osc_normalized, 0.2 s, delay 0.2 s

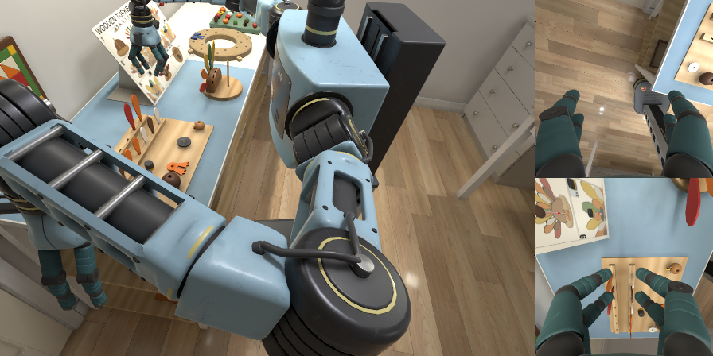R 474 -361 963, 2 9 -100, -97 25 0, 30, tips 18 -23 131, 19 23 132, -19 23 131, -19 -23 131. L 420 343 1073, 0 0 -100, 0 -100 0, 112, tips 19 66 131, 19 -66 131, -19 -66 131, -19 66 131. Base. Camera 231 551 1468, -13 -64 -75, -99 11 8

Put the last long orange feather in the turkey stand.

[0.099, 0.134, -0.054, -0.037, 0.018, -0.001, 0.45, 0.000, 0.000, 0.000, 0.000, 0.000, 0.000, 0.000, 0.000, 0.000, 0.000, 0.000, 0.000, 0.001, 0.003, -0.001, 0.000, 0.000, 0.000, -1.00, 0.000, 0.000, 0.000, 0.000, 0.000, 0.000, 0.000, 0.000, 0.000, 0.000, 0.000, 0.000, 0.000, 0.000, 0.000]
